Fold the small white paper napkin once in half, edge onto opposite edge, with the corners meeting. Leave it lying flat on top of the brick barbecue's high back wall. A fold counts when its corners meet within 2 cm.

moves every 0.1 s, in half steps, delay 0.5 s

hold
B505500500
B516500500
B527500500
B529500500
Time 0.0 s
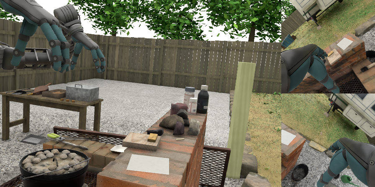C509 R446515390501600500595499470096t515488623i521606624m504606625r487607622e354508355 L447526514500600500404500529096t515512623i521394624m504394625r487393622e398523596

B518499500
hold
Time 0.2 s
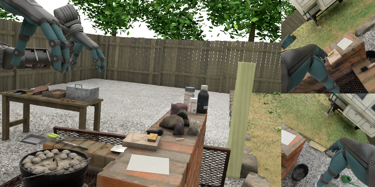C509 R447515390501600500595500470096t515488623i521606624m504606625r487607622e355508354 L447526514500600500404500529096t515512623i521394624m504394625r487393622e399523596

hold
hold
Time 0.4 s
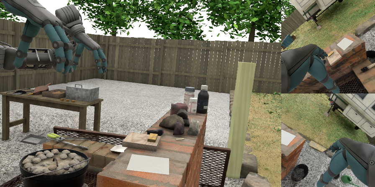C509 R451515389501600500595499470096t515488623i521606624m504606625r487607622e360508353 L452526512500600500404500529096t515512623i521394624m504394625r487393622e404523594

hold
hold
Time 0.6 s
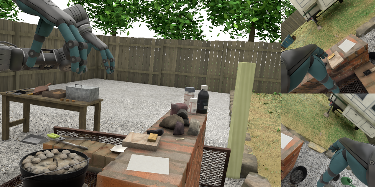C509 R458514387501600500595499470096t515488623i521606624m504606625r487607622e365508351 L459525510500600500404500529096t515512623i521394624m504394625r487393622e408523593

hold
hold
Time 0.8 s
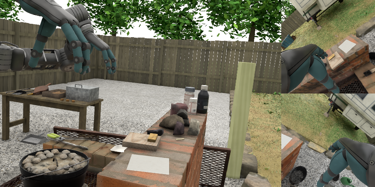C509 R456515387500600500595500470096t515488623i521606624m504606625r487607622e364508351 L457526511500600500404500529096t515512623i521394624m504394625r487393622e408523593

hold
hold
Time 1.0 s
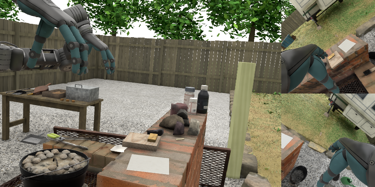C509 R456515387501600500595499470096t515488623i521606624m504606625r487607622e364508351 L457526511500600500404500529096t515512623i521394624m504394625r487393622e408523593

hold
hold
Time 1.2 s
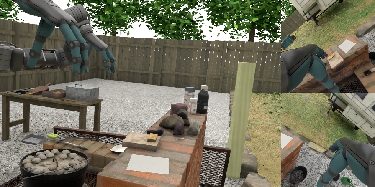C509 R456515387501600500595499470096t515488623i521606624m504606625r487607622e364508351 L457526511500600500404500529096t515512623i521394624m504394625r487393622e408523593

Li499500500m500510500r500504501
Li497500500m500534493r500524499
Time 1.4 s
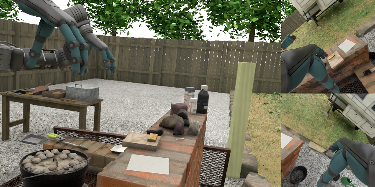C509 R456515387501600500595499470096t515488623i521606624m504606625r487607622e364508351 L457526511500600500404500529096t515512623i521394624m504394625r487393622e408523593

Li495500500m501554471r501557481
Li495500500m502548457r502558455
Lm502525463r503536450
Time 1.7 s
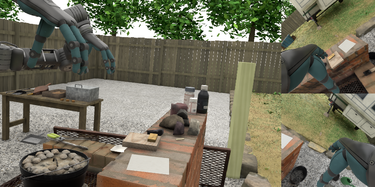C509 R456515387501600500595499470096t515488623i521606624m504606625r487607622e364508351 L457526511500600500404500529096t515512623i521394624m504394625r487393622e408523593

hold
Lm500502493
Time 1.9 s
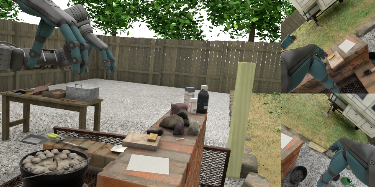C509 R456515387501600500595499470096t515488623i521606624m504606625r487607622e364508351 L457526511500600500404500529096t515512623i520394624m504401625r488396622e408523593

Lm500500495r500500495
Lm500500496r500499497
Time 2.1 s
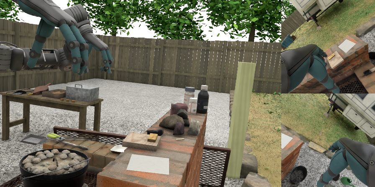C509 R456515387501600500595499470096t515488623i521606624m504606625r487607622e364508351 L457526511500600500404500529079t515512623i517395624m505442606r488439612e408523593

hold
hold
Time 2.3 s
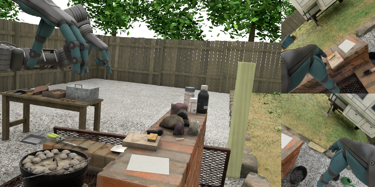C509 R456515387501600500595499470096t515488623i521606624m504606625r487607622e364508351 L457526511500600500404500529072t515512623i515395624m506456580r490460571e408523593

hold
hold
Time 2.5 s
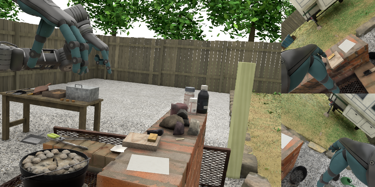C509 R456515387501600500595499470096t515488623i521606624m504606625r487607622e364508351 L457526511500600500404500529072t515512623i515395624m506457577r490461568e408523593

hold
hold
hold
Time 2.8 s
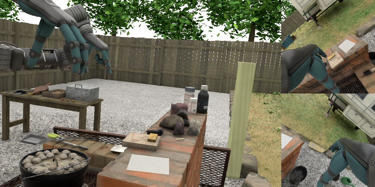C509 R456515387501600500595499470096t515488623i521606624m504606625r487607622e364508351 L457526511500600500404500529072t515512623i515395624m506457575r490460566e408523593

L508504490t500490502i500516502
L516510478t500488502i500517502
L528520460500498502500t500487501i500514501
L540528446500496502500t500490500i500511500
L552536430500496502500t500491500i500510500
L560542420500496502500t500491500i500510500
L562548416500496502500t500491500i500504500
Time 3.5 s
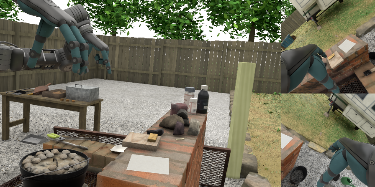C509 R456515387501600500595499470096t515488623i521606624m504606625r487607622e364508351 L458526510500600500404500529067t515510624i515399625m506457575r490460566e409523592

L562550416500494502500t500492500i500505500
L560554418500494502500t500492500
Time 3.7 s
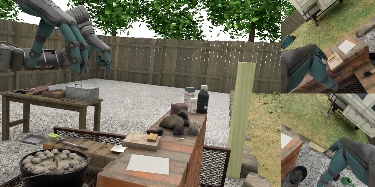C509 R456515387501600500595499470096t515488623i521606624m504606625r487607622e364508351 L460528506499600500404500528052t515500625i515411626m506457575r490460566e412524589

L560558420500494502500t500494499i501512498m500500499r500500499e530512426
L558562422500494502500t500497500i500501500m500499500
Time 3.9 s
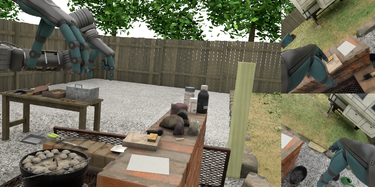C509 R456515387501600500595499470096t515488623i521606624m504606625r487607622e364508351 L467533497498600500404498526040t515493625i515420626m506457575r490460566e420527578

L558566426500492502500t500499500m500499500
L554574430500492502500m500500501
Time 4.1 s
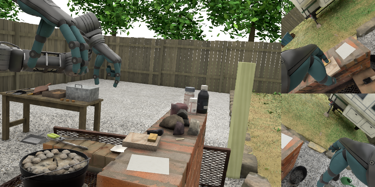C509 R456515387501600500595499470096t515488623i521606624m504606625r487607622e364508351 L472537491497600500403497525035t515489625i515422626m506457574r490460566e422528574

L548580436500492502500r500500501
L540580448500492502500
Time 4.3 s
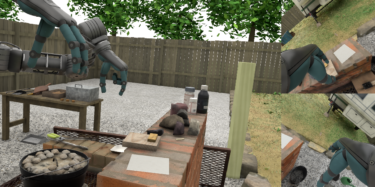C509 R456515387501600500595499470096t515488623i521606624m504606625r487607622e364508351 L479542482496600501403496523029t515484625i515425626m506457574r490460566e426530566

L532576460500492502500
L520568474500492502500
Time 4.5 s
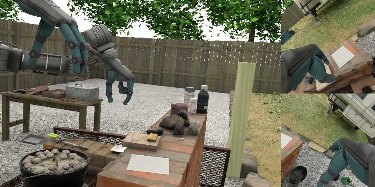C509 R456515387501600500595499470096t515488623i521606624m504606625r487607622e364508351 L485549474495600501402494521023t515481624i516430625m506456574r490460566e429531558

L510558486500494502500e498514484
L506542494500496502500
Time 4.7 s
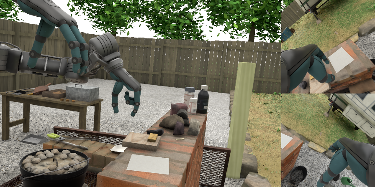C509 R456515387501600500595499470096t515488623i521606624m504606625r487607622e364508351 L490556467493600501402493518025t515481625i515426626m506456574r490460566e431533549

L504528500
L502514500500498500500
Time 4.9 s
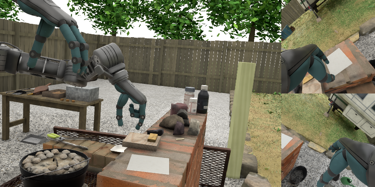C509 R456515387501600500595499470096t515488623i521606624m504606625r487607622e364508351 L496567460492600501401491515025t515481625i515426626m506456575r490460566e432537540

hold
hold
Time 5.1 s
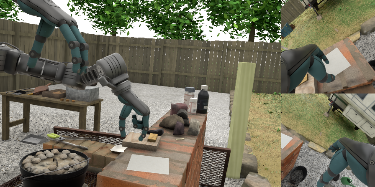C509 R456515387501600500595499470096t515488623i521606624m504606625r487607622e364508351 L497574457490600501401490512025t515481625i515426626m506456575r490460566e432539538

L500506502
L500516502
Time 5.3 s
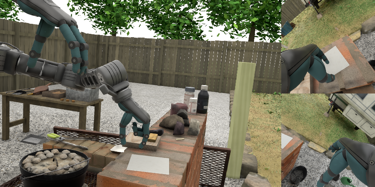C509 R456515387501600500595499470096t515488623i521606624m504606625r487607622e364508351 L498578457490599501401490511025t515481625i515426626m506456575r490460566e432540537

L500528502
L500536502
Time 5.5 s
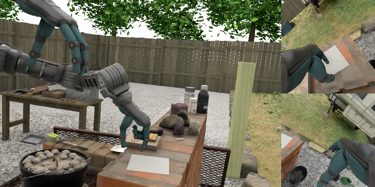C509 R456515387501600500595499470096t515488623i521606624m504606625r487607622e364508351 L498579457490599501401490510025t515481625i515426626m506456575r490460566e432540537

L500536502
L500528502
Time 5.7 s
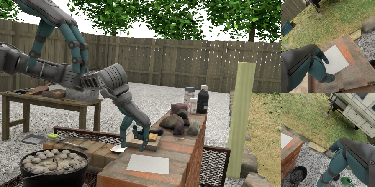C509 R456515387501600500595499470096t515488623i521606624m504606625r487607622e364508351 L498579457490599501401490510025t515481625i515426626m506456575r490460566e432540537

L500518500
L500514500
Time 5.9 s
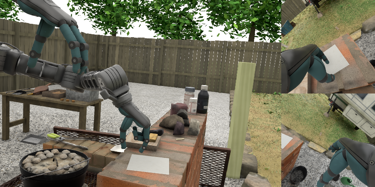C509 R456515387501600500595499470096t515488623i521606624m504606625r487607622e364508351 L498581457490599501401490510025t515481625i515426626m506456575r490460566e431541537

hold
hold
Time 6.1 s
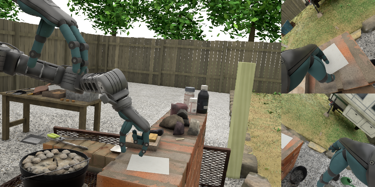C509 R456515387501600500595499470096t515488623i521606624m504606625r487607622e364508351 L498584457490599501401490510025t515481625i515426626m506456575r490460566e431542537

L496508500500500502500i500498500
hold
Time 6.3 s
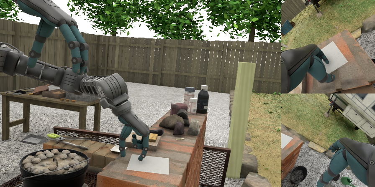C509 R456515387501600500595499470096t515488623i521606624m504606625r487607622e364508351 L498587458490599501401490510025t515481625i515426626m506456575r490460566e431544538

Li500497500
L490506502
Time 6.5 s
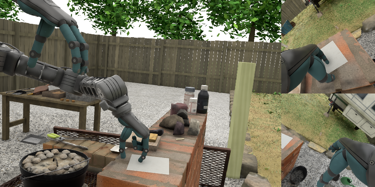C509 R456515387501600500595499470096t515488623i521606624m504606625r487607622e364508351 L498588458490600501401490510024t515481625i515427626m506456575r490460566e431544538

L480504504
L468504510
L458504514
L450506518i500502500
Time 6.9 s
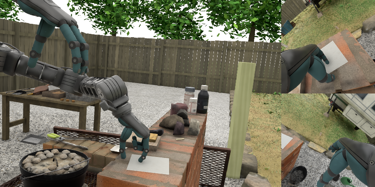C509 R456515387501600500595499470096t515488623i521606624m504606625r487607622e364508351 L498588458490600501401490510024t515481625i515427625m506456575r490460566e430544538

L444504518i500503500
L444504518e494502536
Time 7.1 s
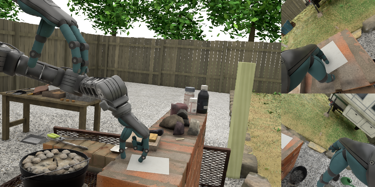C509 R456515387501600500595499470096t515488623i521606624m504606625r487607622e364508351 L498588458490600501401490510025t515481625i515425625m506456575r490460566e430544538

L452504516i500504500
L464504512i500504500
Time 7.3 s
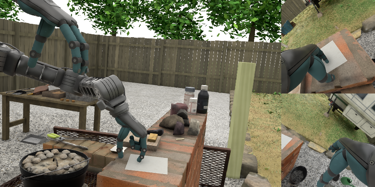C509 R456515387501600500595499470096t515488623i521606624m504606625r487607622e364508351 L495588458490600501401490510027t515481625i515423625m506456575r490460566e430545540

L474504508
hold
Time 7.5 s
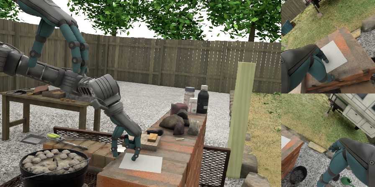C509 R456515387501600500595499470096t515488623i521606624m504606625r487607622e364508351 L489588460491600501401491510027t515481625i515422625m506456575r490460566e429547546

Li501503500
hold
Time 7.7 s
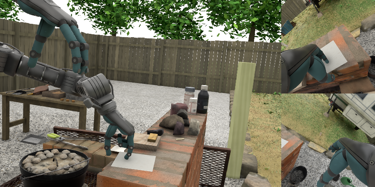C509 R456515387501600500595499470096t515488623i521606624m504606625r487607622e364508351 L484588462491600501401491510026t515481625i515423625m506456575r490460566e428546549

Li500503500
L496504500
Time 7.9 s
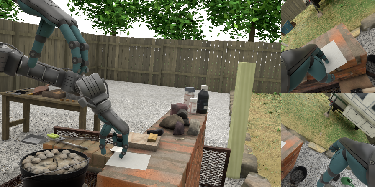C509 R456515387501600500595499470096t515488623i521606624m504606625r487607622e364508351 L481588463491600501401490510026t515481625i515424625m506456575r490460566e428547550

L496502500500500498500
L494500500500500488500
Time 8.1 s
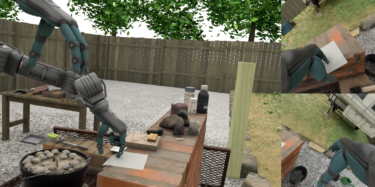C509 R456515387501600500595499470096t515488623i521606624m504606625r487607622e364508351 L480588463490600501401490510025t515481625i515425626m506457575r490460566e428547551

L492498502498500478500i500502499
L494500502496502468500i500499500
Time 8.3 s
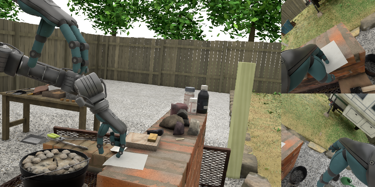C509 R456515387501600500595499470096t515488623i521606624m504606625r487607622e364508351 L480588463490600501401490510025t515481625i515426626m506457575r490460566e428547551

L494506502496502462500
L494510500494502460500i500498500
L496512500494502460500
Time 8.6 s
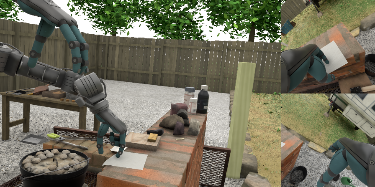C509 R456515387501600500595499470096t515488623i521606624m504606625r487607622e364508351 L480588463492600501401492510025t515481625i515427626m506457575r490460566e428547552

L498510502494502460500e488514518
L498512502496502460500e490514514
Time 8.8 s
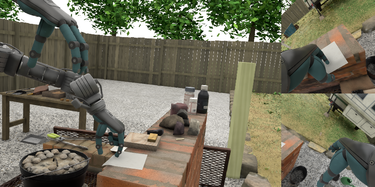C509 R456515387501600500595499470096t515488623i521606624m504606625r487607622e364508351 L479588463501600500401501510024t515481625i515428625m506457575r490460566e427548554

L500512500494502460500e488520510
L500512500494502462500e488524506
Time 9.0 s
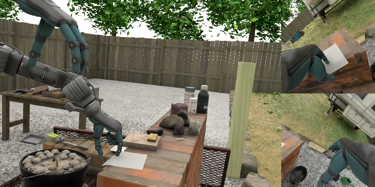C509 R456515387501600500595499470096t515488623i521606624m504606625r487607622e364508351 L479588464512599499401512511025t515481625i515427625m506457575r490460566e426549556

L500510500494502460500e488522504
L502512500494502460500t500497499
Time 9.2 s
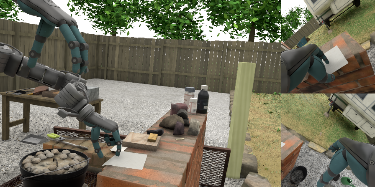C509 R456515387501600500595499470096t515488623i521606624m504606625r487607622e364508351 L479590464530595496405530511025t515481625i515426625m506456575r490460566e424552559

L506510500494502464500t500496499i500502500m500500498r500500498
L508508498496500470500t500496500i500504500m500500499r500500499
